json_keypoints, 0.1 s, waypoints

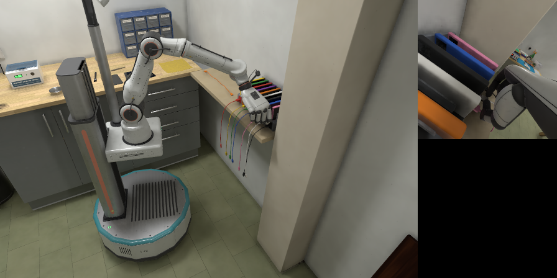R 697 -178 925, 13 0 -99, 39 -92 5, 1, tips 24 50 155, 26 81 157, 9 64 89, -15 61 80, -31 59 72. Base. Camera 241 -1273 1728, 13 78 -61, 98 -18 -1
{"arm": {"points": [681.4, -178.0, 1044.1, 692.5, -168.4, 924.5, 700.8, -188.1, 925.7], "thumb": [23.8, 49.7, 154.7], "index": [25.7, 81.0, 156.6], "middle": [9.5, 63.7, 89.3], "ring": [-14.6, 60.7, 79.6], "little": [-31.2, 59.4, 71.9]}, "base": [0.0, 0.0, 0.000]}

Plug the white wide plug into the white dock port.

{"arm": {"points": [681.4, -177.8, 1044.2, 692.8, -169.0, 924.6, 700.3, -188.1, 925.7], "thumb": [25.2, 58.5, 150.6], "index": [27.0, 72.9, 152.5], "middle": [9.5, 63.8, 89.4], "ring": [-14.8, 61.1, 79.3], "little": [-30.6, 59.4, 71.8]}, "base": [0.0, 0.3, 0.000]}
